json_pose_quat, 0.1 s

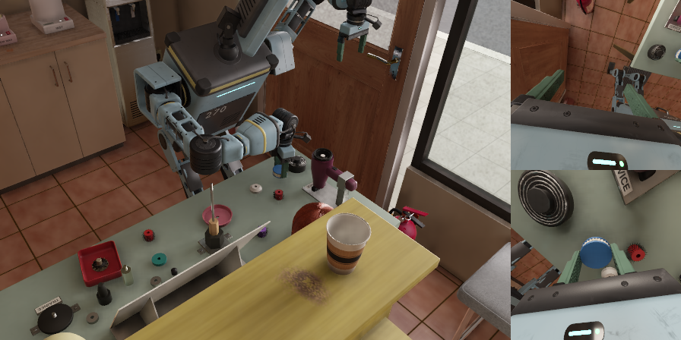R 413 13 857, -1 -1 -100, 94 -33 0, 53. L 327 425 1156, 0 0 -100, 0 -100 0, 110. Base. Camera 1335 -890 1900, -59 50 -63, 64 77 2
{"right": {"position": [0.413, 0.013, 0.857], "rotation": [0.001, 0.815, 0.580, -0.004], "gripper": 0.053}, "left": {"position": [0.327, 0.425, 1.156], "rotation": [0.000, 1.000, 0.001, 0.000], "gripper": 0.110}, "base": [0.000, 0.000, 0.000]}

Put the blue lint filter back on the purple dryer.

{"right": {"position": [0.412, 0.014, 0.909], "rotation": [0.001, 0.820, 0.573, -0.004], "gripper": 0.050}}
